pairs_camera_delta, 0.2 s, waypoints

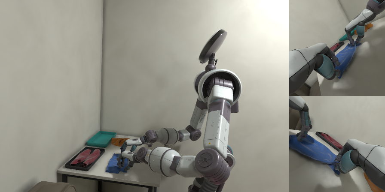R -154 459 1521, -49 86 10, -87 -48 -13, 0, tips 20 49 152, 27 65 155, 6 64 154. L -140 483 1331, -36 85 39, 69 52 -50, 16, tips 21 -40 153, 30 -76 155, 6 -76 154. Base. Camera 704, 6 -99 -14

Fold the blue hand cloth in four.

R: position x=+0 y=+2 z=+0 rotation rx=+0.0 ry=+0.0 rz=-0.1 thumb thumb_x=+5 thumb_y=+20 thumb_z=-8 index index_x=+1 index_y=-16 index_z=-7 middle middle_x=+0 middle_y=-7 middle_z=-3 | L: position x=-9 y=+1 z=-3 rotation rx=+0.0 ry=+0.0 rz=+0.1 grip=+4 thumb thumb_x=-1 thumb_y=+3 thumb_z=+1 index index_x=+0 index_y=+0 index_z=+0 middle middle_x=+0 middle_y=+1 middle_z=+0 | base forward=+0 left=+0 turn_left=+0.0
